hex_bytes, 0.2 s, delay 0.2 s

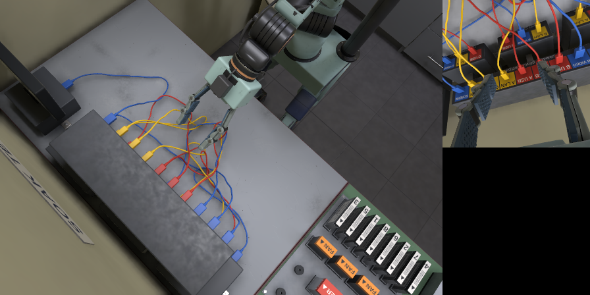R 24 727 290, -47 78 -41, 66 0 -75, 68. Base. Camera 1786, 11 94 32, 99 -12 0

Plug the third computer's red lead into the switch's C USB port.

8EC6C56C08508368756B3800800800
